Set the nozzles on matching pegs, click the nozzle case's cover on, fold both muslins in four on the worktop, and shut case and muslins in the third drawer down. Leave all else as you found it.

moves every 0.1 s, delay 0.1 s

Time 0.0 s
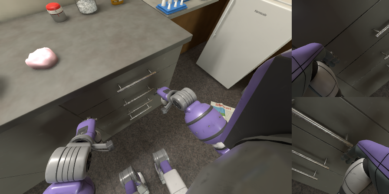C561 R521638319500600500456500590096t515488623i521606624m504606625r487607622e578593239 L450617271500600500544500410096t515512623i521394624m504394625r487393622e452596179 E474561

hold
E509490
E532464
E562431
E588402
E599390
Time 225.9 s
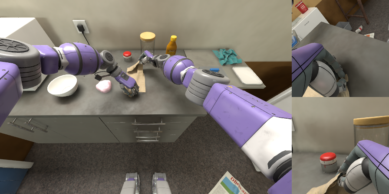C554 R488609400431570520498471596000t509544621i517551624m506545563r490543556e544559302 L475623345500600500405500531002t517455618i520441622m504435623r488432622e421538302 E500554

Lt499508504i500500501r500506500
Lt499508503i500499501r500503500
Lt499511503i501494501m500497501r500498500
L498502500t499514503i501490502m500494502r500493500
Lt499513503i501489502m500493502r500492500
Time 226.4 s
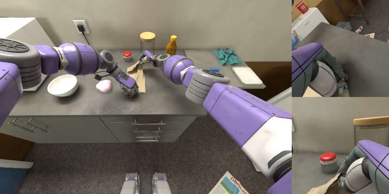C554 R488609400431570520498471596000t509544621i517551624m506545563r490543556e544559302 L475623345501600500405501531012t516465622i521440623m504436623r488436622e421538302 E500554

Lt500513502i500490502m500493502
Lt500511501i500493501
Lt500510501i500495501m500496501
Lt500508501i500496501
Lt500497500i500501500m499500500r500504500
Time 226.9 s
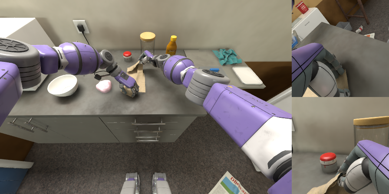C554 R488609400431570520498471596000t509545621i517551624m506545563r490543556e544559302 L475623346501600500405501531033t515477624i521429625m504429625r488429622e421538302 E500554

R500500501 Lt501483497i500509498m500505499r500505500
Lt503470491i499516496m500509498
L499504499t503467488i499518495m501510497
Lt502477490i499513496m500509498r500504500
L498502500t500493498i500506499m500505500r500505500
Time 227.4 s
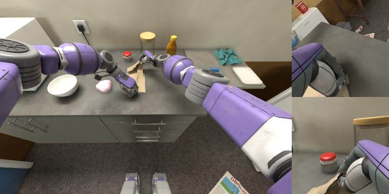C554 R488609400431570520498471596000t509544621i517551624m506545563r490543556e543559302 L475623345501600500405501531000t517451617i520442622m504439622r488434622e421538302 E500554

Lt500500502i500504500m500502501r500505500
Lt500504503i500503500r500505500
L498502500t500504502i500503500m500500501r500504500
Lt500506502i500501500m500499501r500501500
Lt499513505i501497502m500498502r500498500
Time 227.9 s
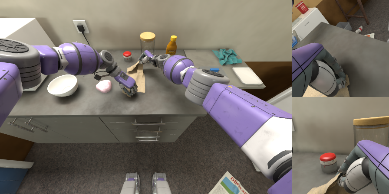C554 R488609400431570520498471596000t509545621i517551624m506545563r490543556e543559302 L474623345501600500405501531000t516455620i520443624m504442624r488442622e421538302 E500554

L498503500t499508503r500501500
Lt500499501i500499501m500499501
L498503500t500494498i500502499m500501499r500503500
Lt501493498i500503499r500502500
L498503500t501487495i500507498m500504499r500502500
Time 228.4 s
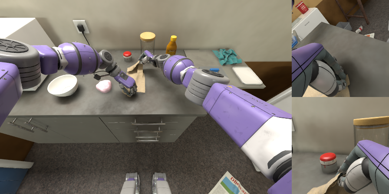C554 R488609400431570520498471596000t509544621i517551624m506545563r490543556e543559302 L474623346501600500405501531000t516456621i521444624m504442624r488443622e421538302 E500554

L498503500t502485494i499508497m500505499
Lt503479489i499513495m500506498
L498503500t504479489i499515494m500506498r500501500
Lt504480489r500502500
Lt504480489i499516493m500506498
Lr500502500
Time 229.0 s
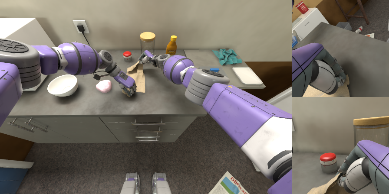C554 R488609400431570520498471596000t509545621i517551624m506545563r490543556e543559302 L474623346501600500405501531000t515450620i521444624m504446623r488446622e421538302 E500554

Li500517493
Lt505480489
Lt505480489m501506498
Lt504481489m501506497r500501500
Lt504482489m501507497
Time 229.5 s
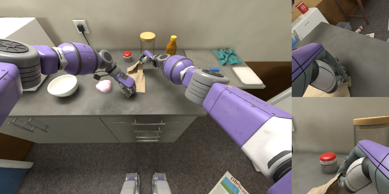C554 R488609400431570520498471596000t509544621i517551624m506545563r490543556e543559302 L474623346501600500405501531000t515447619i524448623m504447623r488447622e421538302 E500554

Lt500511505i497496502m500499502r500503500
L499502500t500509506i497499502m500501502r500505500
L499500500i497500502m500502502
L499498500t501504503i499503501m500504501
L500495500t501502502i499506500m500505500
L501492501i499508498m500506499
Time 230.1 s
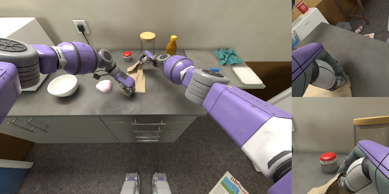C554 R488609400431570520498471596000t509545621i517551624m506545563r490543556e544559302 L473622346500600500405500531000t514452623i522445627m504449627r488453622e420537302 E500554

L502490502t502495498i498510497m501505498
L503490503t504478491i498518493m501510495
L504491504t506466482i497524488m502513492
L502495502t507466482i499525488
L501498501t504505501i503502500m502499499r500497500
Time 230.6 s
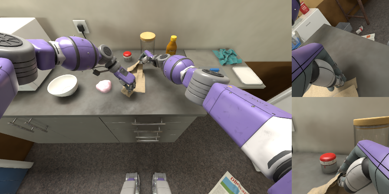C554 R488609400431570520498471596000t509544621i517551624m506545563r490543556e543559302 L475617347500600500405500531000t512450623i521450626m502451626r488453622e421535302 E500554

hold
R500500500 L500500500r500497500
Lt501504500i500503499m500500499
Lt501500499i500505499m500501499
Lt501501499i500504499
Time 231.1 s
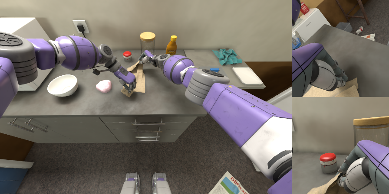C554 R488609401431570520498471596000t509544621i517551624m506545563r490543556e544559302 L475617347500600500405500531000t514453623i522447626m504449626r488449622e421535302 E500554

Li500503499
Lt501502500i500501499
Lt500501500i500501499m499500500
hold
hold
hold
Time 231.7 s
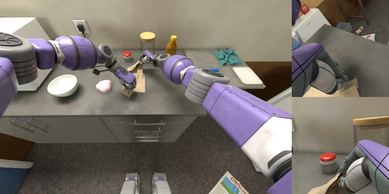C554 R488609401431570520498471596000t509544621i517551624m506545563r490543556e544559302 L475617347500600500405500531000t513455623i522451625m503450626r488449622e421535302 E500554

hold
hold
Li501498501
Lt500500499
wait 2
Li500497501
Lt499511503i500487503m501504494r500503497
Lt498528505i500468503m502511478r502513484
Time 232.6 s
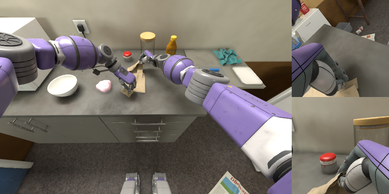C554 R488609401431570520498471596000t509544621i517551624m506545563r490543556e543559302 L475617347500600500405500531000t513455622i523449626m503450626r488449622e421535302 E500554

Lt498545503i497458500m503510461r503516463
Lt501545499i496463497m501501458r502509455
Lt502531496i496477496r500499465
Lt502517496i495485495m500496489
Li496492497m500499497
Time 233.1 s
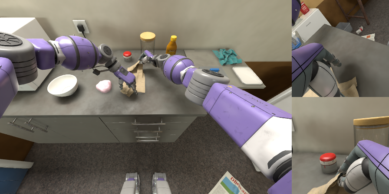C554 R488609401431570520498471596000t509545621i517551624m506545563r490543556e543559302 L475617347500600500405500531062t513507624i520401626m505457578r490464574e421535302 E500554

Lr500498497
Lt501501500i499497499r500498497
hold
Lt501499501m501500499
Lt500494502i499501500
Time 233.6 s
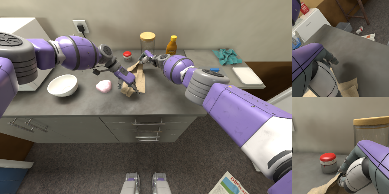C554 R488609401431570520498471596000t509545621i517551624m506545563r490543556e543559302 L475617347500600500405500531073t515513623i516394624m506456575r490460566e421535302 E500554

L499501500i499504501
L498501499t500494501i499505501
L497502499t500495500i500509501
L497502500t500495500i500509501
L497502500t500491500i500511500
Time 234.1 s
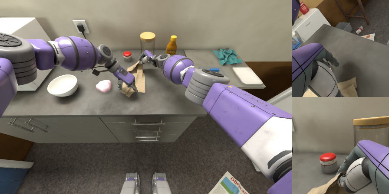C554 R488609401431570520498471596000t509545621i517551624m506545563r490543556e543559302 L474617347500600500405500531060t515505624i515403625m506456574r490460566e421535302 E500554

L498501500t500488500i500511500
L497502499t500488500i500512500
L497502499t500489500i500511500
L497502499t500489500i500512500
L498502500t500490500i500505500
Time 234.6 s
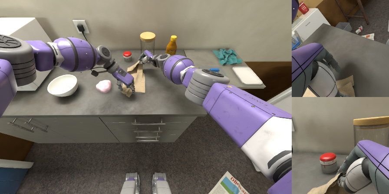C554 R488609401431570520498471596000t509544621i517551624m506545563r490543556e543559302 L472618347500600500405500531036t515489625i515420625m506456574r490460566e420536302 E500554

L498501500t500492500i500505500
Lt501496499i501507499
L500500500t500502500i500501500
Lt501500500i500501500
Lt500491499i500507499m500500499r500500499
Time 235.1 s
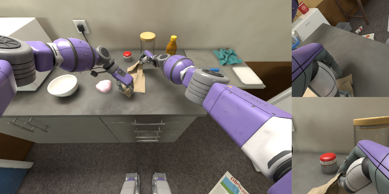C554 R488609401431570520498471596000t509545621i517551624m506545563r490543556e543559302 L472619347500600500405500531024t515481624i515428625m506456574r490460566e420536301 E500554

Lt500497500i499500500m499500500r500499500
Li500498500r500500501
Li500496501m500500501r500500501
hold
hold
hold
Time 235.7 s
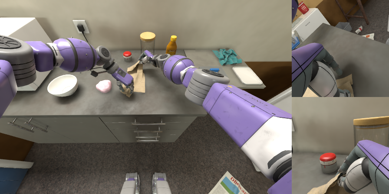C554 R488609400431570520498471596000t509544621i517551624m506545563r490543556e543559302 L472619347500600500405500531021t515478624i515428626m506456574r490460566e420536301 E500554

hold
L500501500
L500505500
L500508500
L500509500
L500508500
L500507500
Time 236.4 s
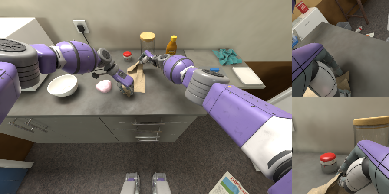C554 R488609400431570520498471596000t509545621i517551624m506545563r490543556e543559302 L472622347500600500405500531021t515478624i515428626m506456574r490460566e420538302 E500554

L500505500
hold
Lt500496500i500505499r500500499
Lt501488498i501512497m500500498r500500497
Lt501480496i502519495m500500497
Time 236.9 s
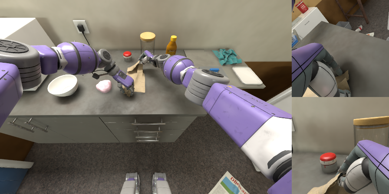C554 R488609400431570520498471596000t509545621i517551624m506545563r490543556e543559302 L472623347500600500405500531018t515477624i516433625m506456574r490460565e421539302 E500554

L500505499500500500500m500500497r500500497
Lt502482494i502514495m500500497r500500497
Lt501492498i501506499m500500497r500500497
Lt501497500i500502501m500500497r500500497
Lt500500501i499500501m500500497r500499497
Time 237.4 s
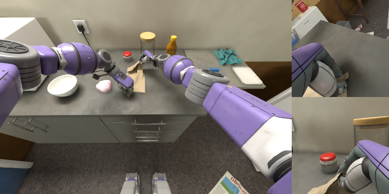C554 R488609400431570520498471596000t509545621i517551624m506545563r490543556e543559302 L472623347500600500405500531000t516461621i517446621m506456569r490460561e421539302 E500554

Lm500500497
Lt500501501i499498501m500500497r500499497
Lt500500501i500499501m500500497r500499498
Lt501496499i501504499m500499498
Lt501492498i501508498r500499499
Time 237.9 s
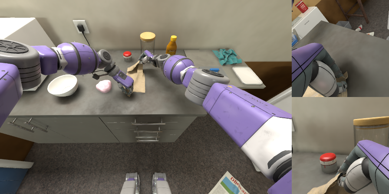C554 R488609401431570520498471596000t509545621i517551624m506545563r490543556e543559302 L472623347500600500405500531000t516461622i517445623m507456565r490458557e421539302 E500554

Lt502483493i503516493r500499500
Lt502481492i503518492m500500499
Lt502480491i503519491r500499500
Lr500500499
Lt502479491
Li504520491
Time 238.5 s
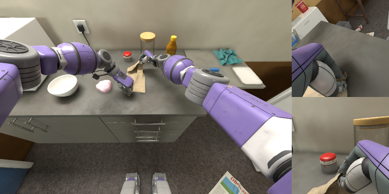C554 R488609401431570520498471596000t509544621i517551624m506545563r490543556e543559302 L472623347500600500405500531000t515461622i517446623m507455563r490457556e421539302 E500554

hold
Lt503478491
Li504521490
hold
Lt503477490
Li504522489
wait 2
L500501500
L500497500
L500494500
L501491501
L502490502
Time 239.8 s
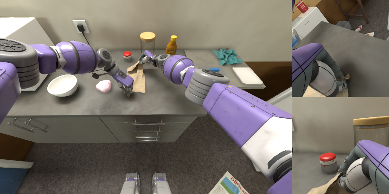C554 R488609401431570520498471596000t509545621i517551624m506545563r490543556e544559302 L472621347500600500405500531000t515461623i517446624m507455563r490457556e420537301 E500554

L504490503
L506491504
L507492504
L505495503
hold
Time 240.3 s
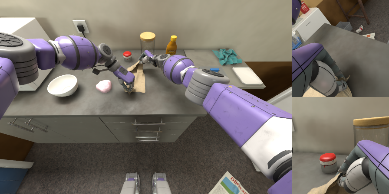C554 R488609401431570520498471596000t509544621i517551624m506545563r490543556e544559302 L474616348500600500405500531000t515461623i517446624m507455563r490457556e421535302 E500554

hold
hold
L502501501500498500500
L505501501500495500500
L507500502500493500500
L508499503500492500500
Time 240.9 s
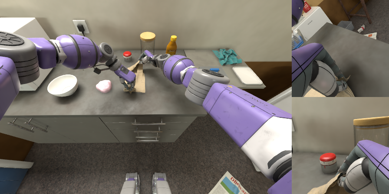C554 R488609401431570520498471596000t509544621i517551624m506545563r490543556e543559302 L476616349500600500403500526000t515461623i517446624m507455563r490457556e422534303 E500554

L510500503500491500500
L510501503500491500500
L509501503500491500500
L509502503500491500500
L508503502500491500500
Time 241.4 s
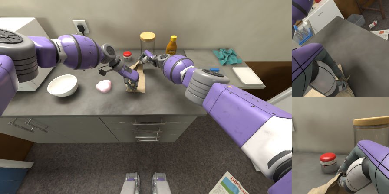C554 R488609401431570520498471596000t509544621i517551624m506545563r490543556e543559302 L481616351500600500401500512000t515461623i517446624m507455563r490457556e422533303 E500554

L508504502500491499500
L508505502500491499500
L508506501500491500500
L507507501500493500500
L505507502500496500500
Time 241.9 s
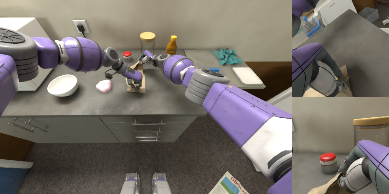C554 R488609400431570520498471596000t509544621i517551624m506545563r490543556e544559302 L485618352500600500400500495000t515461623i517446624m507455563r490457556e423533303 E500554

L502507500500498500500
L501505500
hold
hold
hold
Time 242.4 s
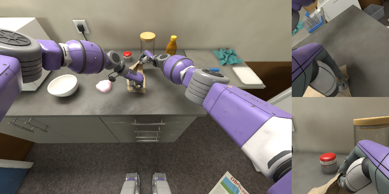C554 R488609401431570520498471596000t509544621i517551624m506545563r490543556e543559302 L487621352500600500400500491000t515461623i517446624m507455563r490457556e424535303 E500554

L499502500
L498505499
Lt503483493i503516493m500500502r500501502
L500502499t501497499i500503499m500500504r500502506
L502501499t499508501i497491501m500500508r500501507
Lt499507502i494492502r500500507
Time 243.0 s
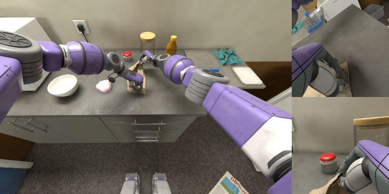C554 R488609401431570520498471596000t509545621i517551624m506545563r490543556e544559302 L486622352501600500400501491000t515461623i520447624m507456566r490459560e424535303 E500554

L502501500t500513502i495486502m500500506r500501505
L501501500i496490501m500501504
L501502499t500513501i496486500
L501502499t500508501i497493500
L501502499t500512500i497490499
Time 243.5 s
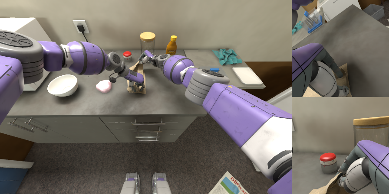C554 R488609401431570520498471596000t509545621i517551624m506545563r490543556e543559302 L487622352501600500400501491014t515473624i514431625m507457574r490460566e424535304 E500554

L501502500t501510500
L501502500t501512499i498492499
Lt501511499i500496500
L501501499t501509500i501500501
Lt501509500i502500501
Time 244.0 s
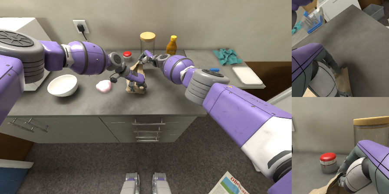C554 R488609400431570520498471596000t509544621i517551624m506545563r490543556e543559302 L488622351500600500400500491030t515485624i513422625m507457574r490460566e425535304 E500554

L501501500t501506500
L501501500t500503500i501497500
L502501499t500497501i501496500
L502501499500500501500t499495501
Lt499495501i500496500
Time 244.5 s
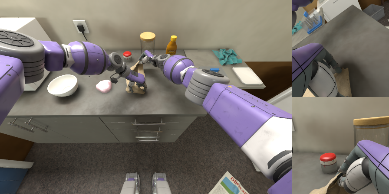C554 R488609401431570520498471596000t509545621i517551624m506545563r490543556e543559302 L489622351501600500400501491038t516492624i515421625m507457574r490460566e425535304 E500554

L501500500i500501500
L500495500t500492499i500509499m500500498r500500499
L499488500t501485498i501517498m500500497r500500497
L497482501500498499500t500501500i499498500m499500500r500500501
L495480501500496497500t500505501
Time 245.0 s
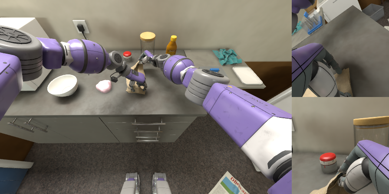C554 R488609400431570520498471596000t509545621i517551624m506545563r490543556e544559302 L489620351500600500400500491024t515481624i516428625m507457573r490460565e425533304 E500554

L491482502499493495500i499490501m500500502r500500502
L488486504499491493500t500502500i500498500
L487490505499489492500
L486491506499488492500
L485492506499488492500
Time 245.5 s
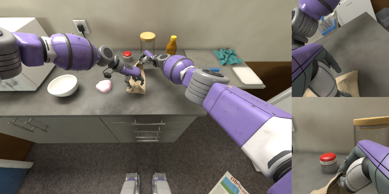C554 R488609400431570520498471596000t509545621i517551624m506545563r490543556e544559302 L484611353511599500404511475032t515485624i515421625m506457574r490460566e414529299 E500554

L485492505499488491500
L485492505499487491500
L485492505499488491500t500498500i500501500
L485492505499488491500t500499500
L485492505499487491500
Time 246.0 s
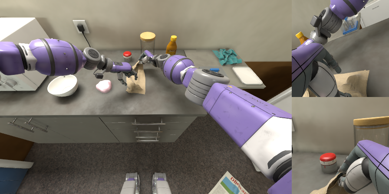C554 R488609401431570520498471596000t509545621i517551624m506545563r490543556e544559302 L477607356525597502414524455031t515485624i515421625m506457574r490460566e405532293 E500554

L485492505499487491500i500501500
L485492505499488491500
L485491505499488491500t500495500i500505500r500500499
L486492505499488492500t500499500i500501500r500499500
L485493505499487492500t500494499i500506499m500500499r500500499
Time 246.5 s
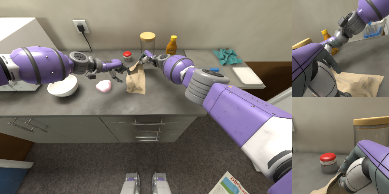C554 R488609400431570520498471596000t509544621i517551624m506545563r490543556e544559302 L469602358540591508432536436029t515484624i515423625m506457574r490460566e396535285 E500554

L486492504499488491500t500501500i500498500m499500500r500500501
L489494503499490493500
L492496503500493495500m500500501
Li500499500
hold
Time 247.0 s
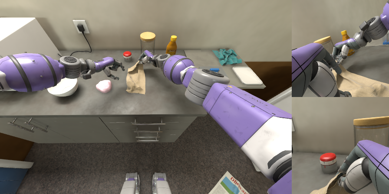C554 R488609401431570520498471596000t509545621i517551624m506545563r490543556e544559302 L463598361549586516450542424027t515482624i515423625m506457574r490460567e391539279 E500554

L500500500
hold
R500499500
R501496500 L499500501499498498500
R502492499 L498499503497496495500
R504488498 L497499505495494493500
